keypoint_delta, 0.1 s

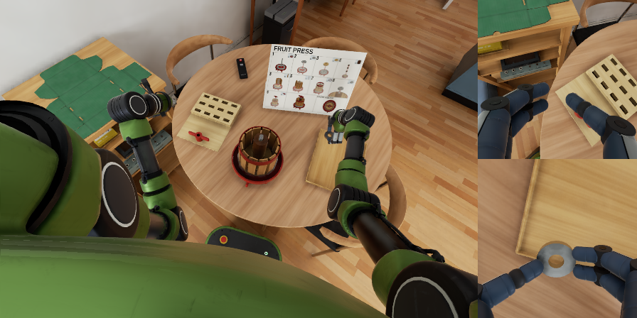R 423 826 508, 0 100 0, 2 0 -100, 31, tips 0 -24 129, 12 24 131, -12 25 131. L -290 619 498, -27 82 50, 88 0 47, 20, tips 0 19 146, 12 -19 147, -12 -18 147. Base. Camera 1619, 0 91 42, 100 0 0

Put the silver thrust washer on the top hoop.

R455452485496500485504500515t500507497i500493498m500493498 L500500500503500502495500498t500500500i500500500m500500500 B500500500
